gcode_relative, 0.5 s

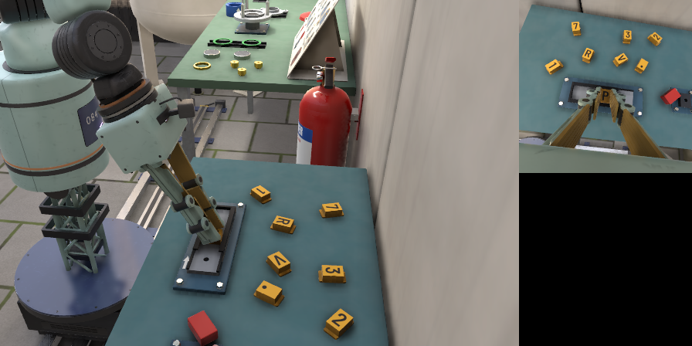R 596 -532 50, 44 -1 -90, -1 -100 1, 22. Base. Camera 756 -1130 562, -10 83 -55, 99 12 0

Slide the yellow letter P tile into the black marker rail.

G91 G1 X-0.2 Y44.7 Z-0.4 A0.0 B0.0 C0.0 S11.4
